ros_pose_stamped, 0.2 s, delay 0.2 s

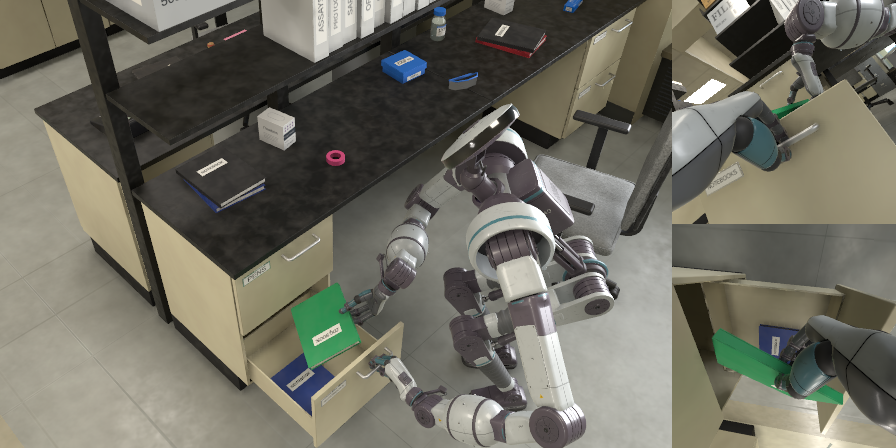R 589 25 450, 93 28 -26, -25 -7 -97, 15, tips 22 42 153, 31 76 155, 6 78 154. L 480 187 366, 57 -58 -58, -41 41 -81, 0, tips 22 -49 152, 29 -68 153, 6 -66 154. Camera 611 1537 2319, 0 -72 -69, -100 0 -1
right_pose: {position: {x: 0.5886, y: 0.0247, z: 0.4496}, orientation: {x: -0.634, y: 0.476, z: -0.363, w: 0.490}}
right_gripper: {position: 0.0149}
right_thumb: {thumb_x: 0.0221, thumb_y: 0.0416, thumb_z: 0.1528}
right_index: {index_x: 0.0310, index_y: 0.0760, index_z: 0.1547}
right_middle: {middle_x: 0.0063, middle_y: 0.0778, middle_z: 0.1539}
left_pose: {position: {x: 0.4799, y: 0.1875, z: 0.3661}, orientation: {x: -0.336, y: 0.823, z: -0.424, w: 0.171}}
left_gripper: {position: 0.0000}
left_thumb: {thumb_x: 0.0217, thumb_y: -0.0487, thumb_z: 0.1520}
left_index: {index_x: 0.0287, index_y: -0.0683, index_z: 0.1529}
left_middle: {middle_x: 0.0063, middle_y: -0.0664, middle_z: 0.1543}

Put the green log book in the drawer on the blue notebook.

right_pose: {position: {x: 0.6436, y: -0.0024, z: 0.3922}, orientation: {x: -0.656, y: 0.562, z: -0.321, w: 0.388}}
right_gripper: {position: 0.0003}
right_thumb: {thumb_x: 0.0269, thumb_y: 0.0757, thumb_z: 0.1372}
right_index: {index_x: 0.0297, index_y: 0.0552, index_z: 0.1473}
right_middle: {middle_x: 0.0065, middle_y: 0.0709, middle_z: 0.1521}
left_pose: {position: {x: 0.4796, y: 0.1888, z: 0.3700}, orientation: {x: -0.337, y: 0.823, z: -0.424, w: 0.172}}
left_thumb: {thumb_x: 0.0248, thumb_y: -0.0768, thumb_z: 0.1397}
left_index: {index_x: 0.0288, index_y: -0.0514, index_z: 0.1454}
left_middle: {middle_x: 0.0067, middle_y: -0.0562, middle_z: 0.1490}
